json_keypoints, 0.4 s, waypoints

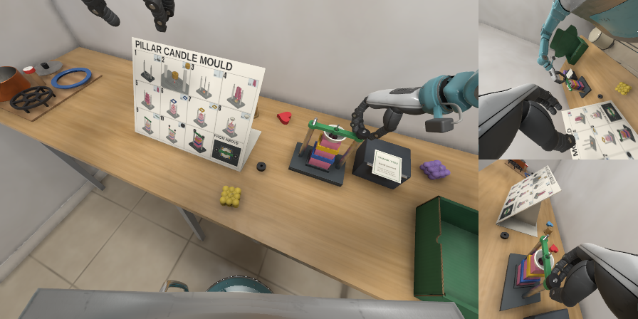R 483 -292 177, 0 0 -100, 88 48 0, 19, tips 7 29 123, 22 63 125, 4 61 124. L 451 152 419, 46 -3 -89, 7 100 0, 54, tips 15 -12 124, 21 -81 125, 4 -82 125. Base. Head 2 54. Camera 145 2 521, 58 2 -81, 3 -100 0
{"right": {"points": [482.2, -291.7, 297.4, 465.6, -301.2, 177.3, 499.4, -282.6, 177.4], "thumb": [7.4, 28.6, 122.8], "index": [22.1, 63.2, 124.7], "middle": [3.7, 61.3, 124.4]}, "left": {"points": [396.4, 155.2, 525.7, 454.0, 188.3, 419.2, 448.7, 114.9, 418.9], "thumb": [15.2, -12.4, 124.3], "index": [20.9, -80.6, 125.1], "middle": [3.7, -81.5, 125.0]}, "base": [0.0, 0.0, 0.000], "head": [0.028, 0.951]}

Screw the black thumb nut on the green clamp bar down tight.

{"right": {"points": [481.8, -289.2, 297.7, 470.9, -291.7, 177.8, 492.6, -287.3, 177.7], "thumb": [23.3, 60.3, 110.4], "index": [20.2, 43.3, 116.7], "middle": [4.4, 51.0, 119.8]}, "left": {"points": [395.1, 155.2, 526.1, 453.3, 188.4, 420.0, 448.8, 114.9, 420.0], "thumb": [15.3, -12.5, 124.3], "index": [20.9, -80.4, 125.2], "middle": [3.8, -81.3, 124.9]}, "base": [0.1, 0.5, 0.000]}
